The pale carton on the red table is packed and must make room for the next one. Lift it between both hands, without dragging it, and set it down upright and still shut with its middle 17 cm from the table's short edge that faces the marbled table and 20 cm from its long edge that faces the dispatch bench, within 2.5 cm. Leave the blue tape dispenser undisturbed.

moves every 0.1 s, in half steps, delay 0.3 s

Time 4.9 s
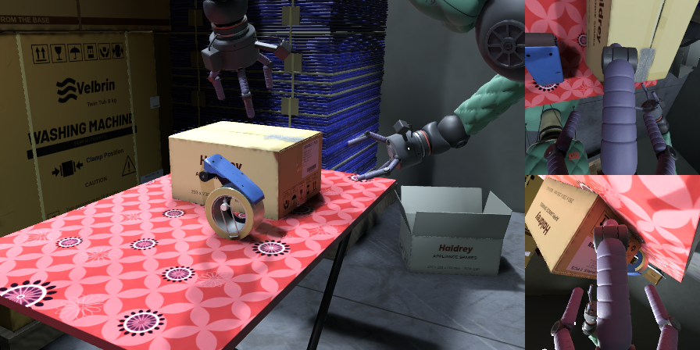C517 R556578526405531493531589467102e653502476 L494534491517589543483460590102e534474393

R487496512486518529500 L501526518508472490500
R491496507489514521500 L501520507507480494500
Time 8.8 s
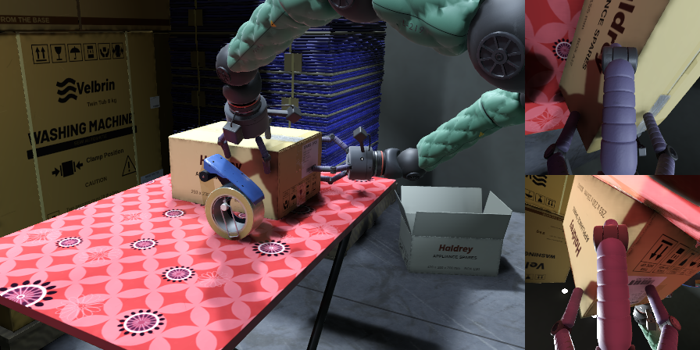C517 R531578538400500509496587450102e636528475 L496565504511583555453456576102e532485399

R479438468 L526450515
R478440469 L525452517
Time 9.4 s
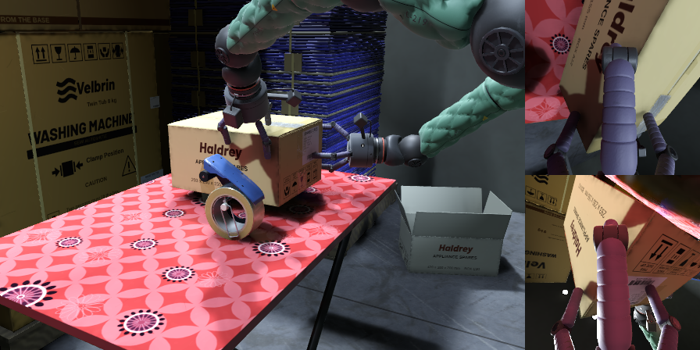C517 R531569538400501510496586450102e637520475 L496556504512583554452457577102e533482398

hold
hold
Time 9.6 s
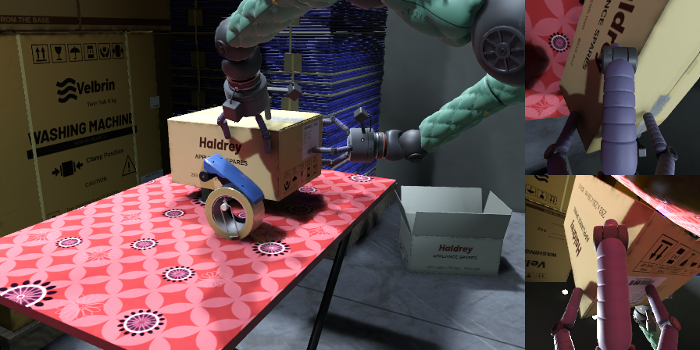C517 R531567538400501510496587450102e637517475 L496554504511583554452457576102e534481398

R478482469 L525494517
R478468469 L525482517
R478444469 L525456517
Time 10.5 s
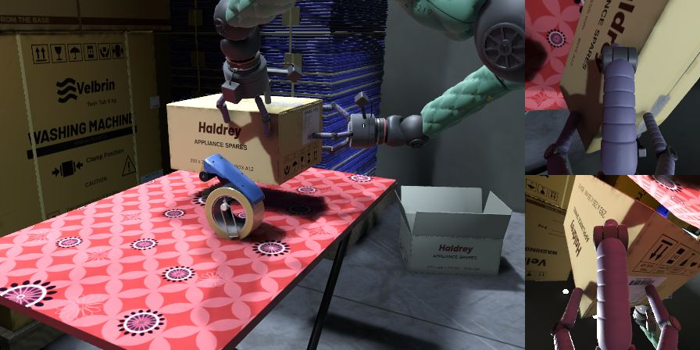C517 R531556538400501510496586450102e639508474 L496543504512583554452457577102e535477397

R453398388 L498412436
R446428363 L489444411
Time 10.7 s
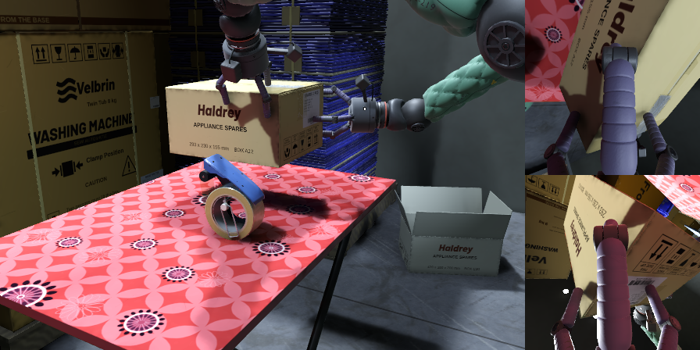C517 R531546538400501510496586450102e640501472 L496533504512583554452457577102e536475396

R440456350e478436452 L484470396
R439476343 L483490389
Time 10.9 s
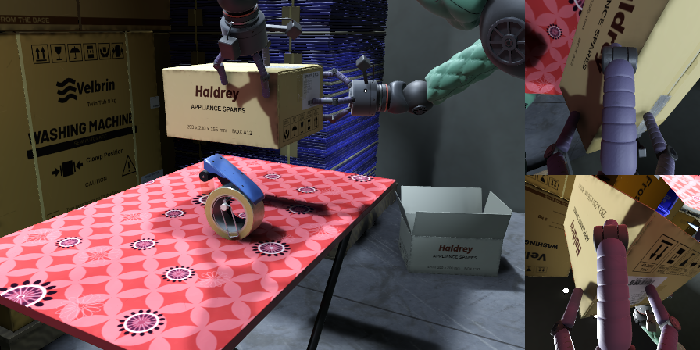C517 R530538536400501510496586450102e641493470 L496525502512584554452457577102e537472394

R440486341 L482500387
R440488339 L482504387
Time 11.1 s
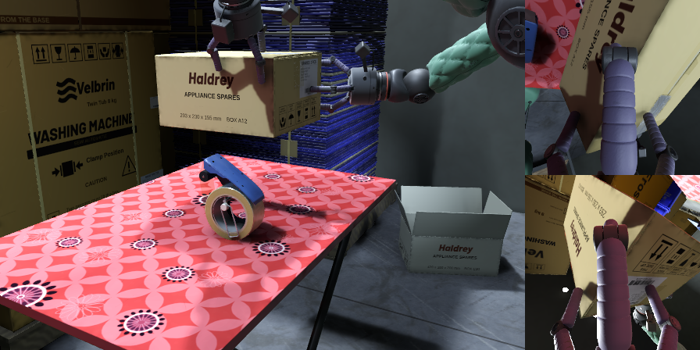C517 R528531529400501510496586450102e642485465 L493518495511584554452457577102e537467388

R442488340 L482504387
R442488340 L482506387
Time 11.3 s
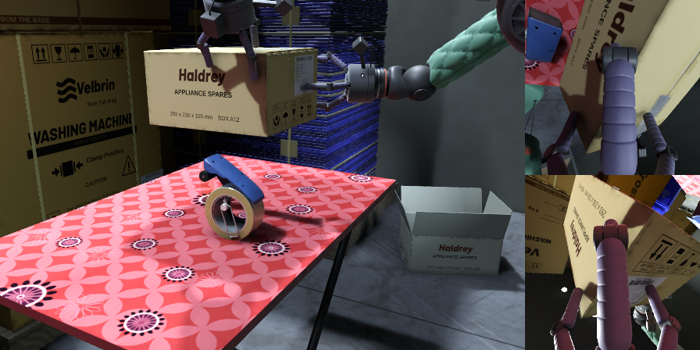C517 R524528516400501510496586450102e641480462 L489515482512583554452457577102e536462379

R441488342 L482506387
R441488342 L482506387
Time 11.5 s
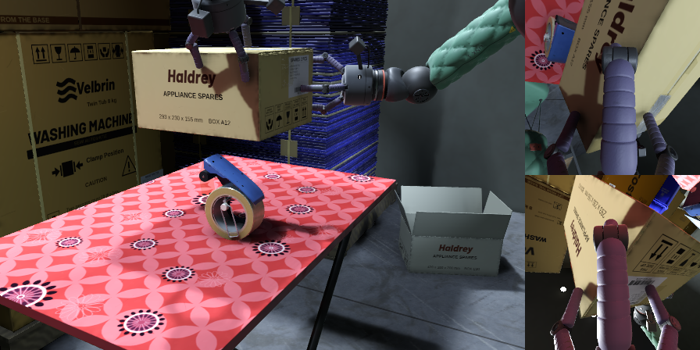C517 R520528505400501510496586450102e639476458 L486515471512583554452457577102e536459372

R443488343 L481504388
R443488343 L481504388
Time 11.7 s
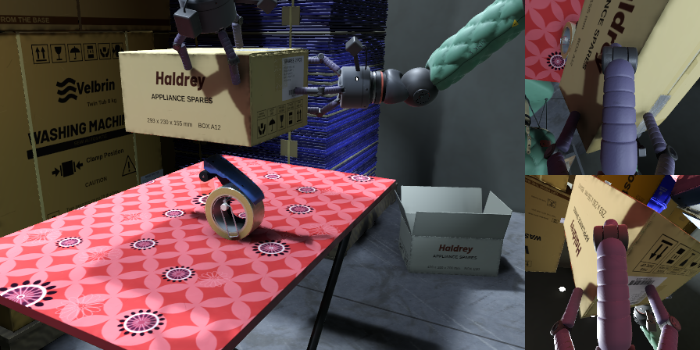C517 R517528497400501510496586450102e638473453 L483515463512583554452457577102e537456365

R445488344 L481506388507502494500
R445488344 L481506388
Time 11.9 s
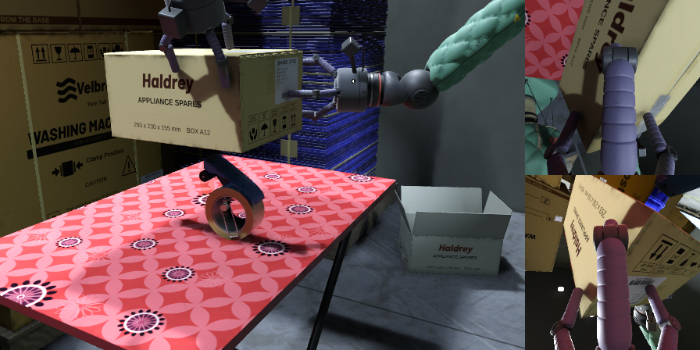C517 R513528484400501510496586450102e635471449 L479515450511583554452457577102e537454358

R445490344 L481508388
R446500346505490504500 L480520390
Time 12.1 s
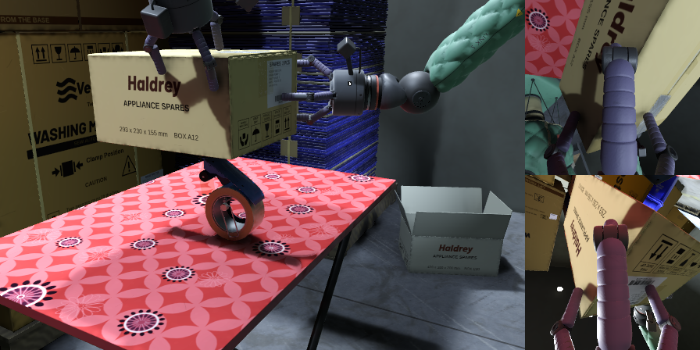C517 R509528473400501510496586450102e633470444 L475514439511583554452457577102e538453353

R448516353 L483536398
R454548371 L489568416
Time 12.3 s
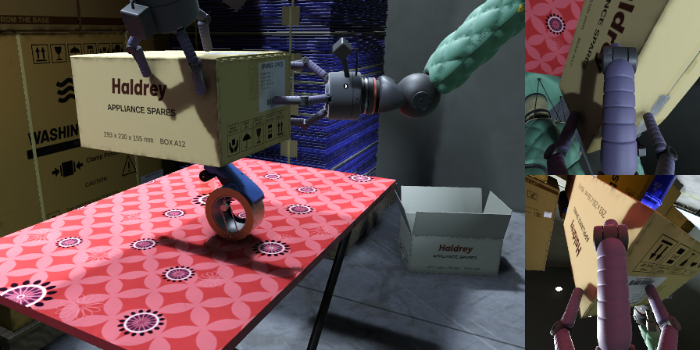C517 R506528462400501509496586450102e630468439 L472515428512583554452457576102e538452348

R459576395 L495596438
R471600423 L507622468
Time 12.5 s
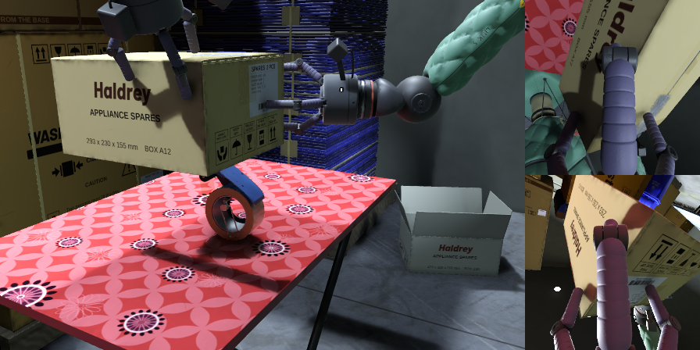C517 R503528454400501509496586450102e627468434 L469515420512583554452457576102e539452344

R478614448 L515634491
R484620465 L522642509
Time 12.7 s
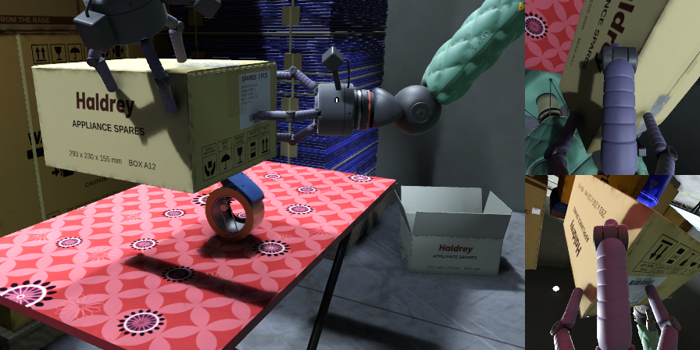C517 R500531444400501509496586450102e622469430 L466517410511583554452457576102e538452342

R485622472 L525642517
R486614475 L527634520
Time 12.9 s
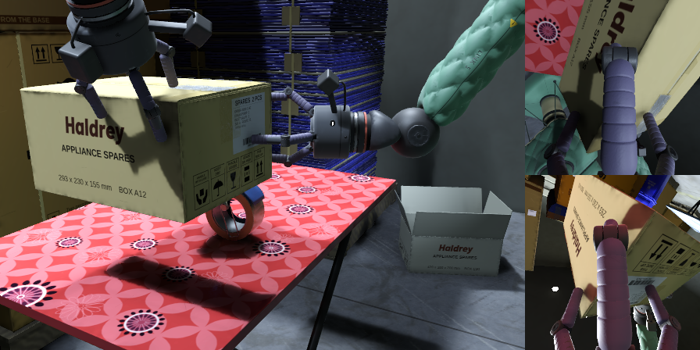C517 R498541437400501509496586450102e617474428 L463527403511583554452457576102e536454340

R488600478 L527622520
R488576476 L527598520
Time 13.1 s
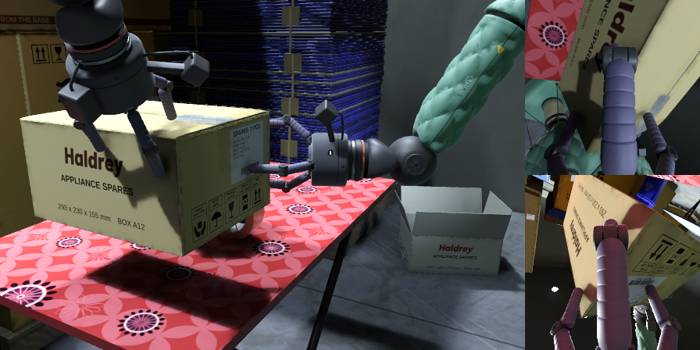C517 R497549435400501509496586450102e612482429 L463535401511583554452456576102e534456340

R488554478 L528576520
R488532478 L528554520
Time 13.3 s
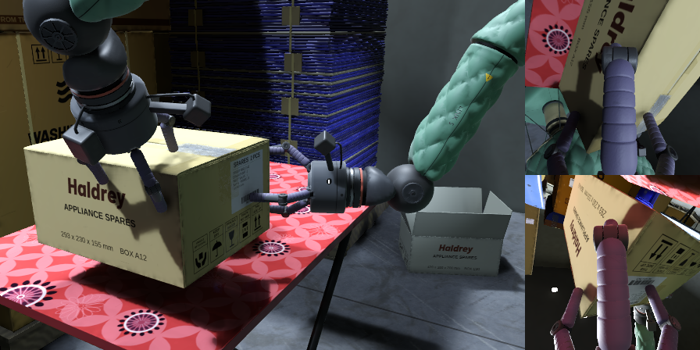C517 R497560435400500509496586450102e608490431 L463546401511583554452456576102e531460341

R488520478 L528542520
R486510477 L526532521
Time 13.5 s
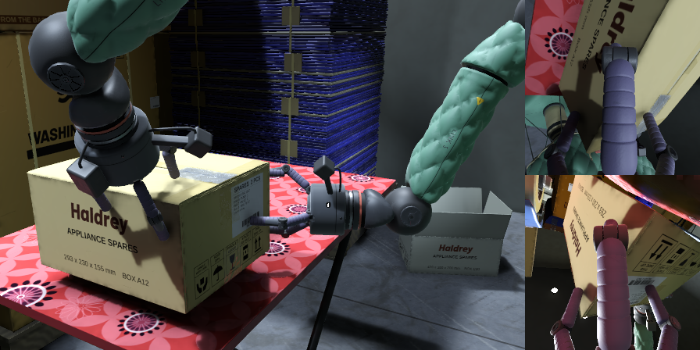C517 R497571435400501509496586450102e605497432 L463558401511583554452457576102e528463342

R485502479 L526524521
hold
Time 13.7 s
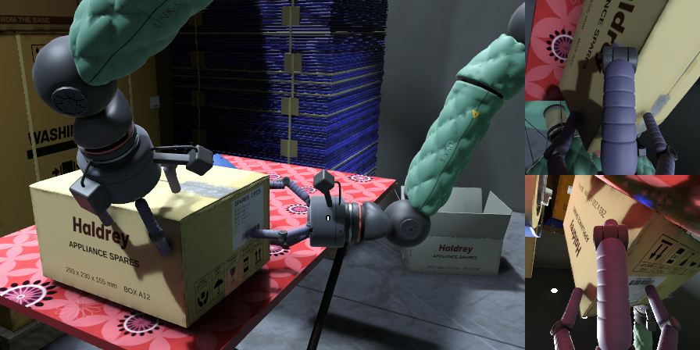C517 R497575435400500509496586450102e604500432 L463562401511583554452457576102e527464342

hold
L526512521
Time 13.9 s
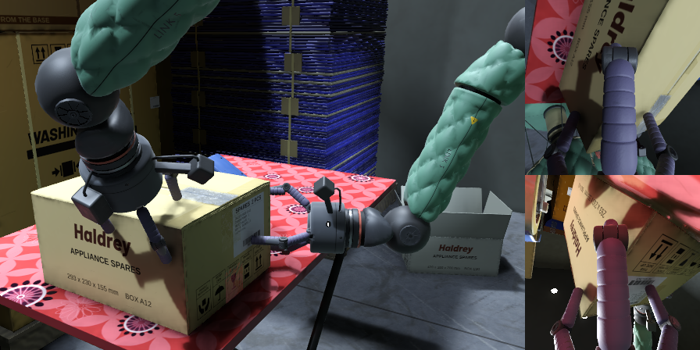C517 R497578435400501509496586450102e604502432 L463564401511583554452457576102e526465342

hold
hold
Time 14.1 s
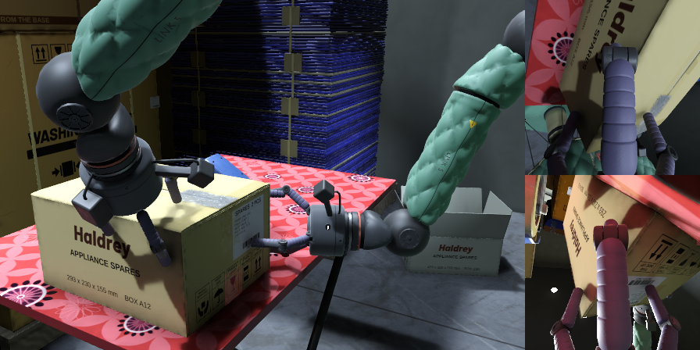C517 R497578435400500509495587450102e603503432 L463565401511583554453456576102e526465342

R489492480 L523510518
R491494485502494501500 L518508514505502493500
R495496491502496501500 L511504509504500495500
R501496498502498501500 L504500502503500499500
R505498504 L500498496
R511498509500498500500 L496494490
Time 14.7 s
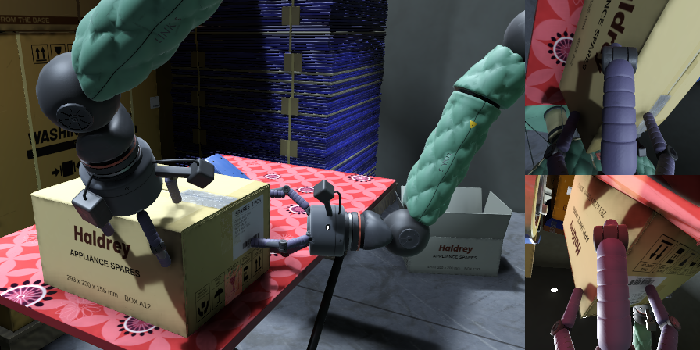C517 R497578435400500509495587450102e603503433 L463565401511583554453456576102e525465342

R520494508 L493480486
R531488504 L493462484
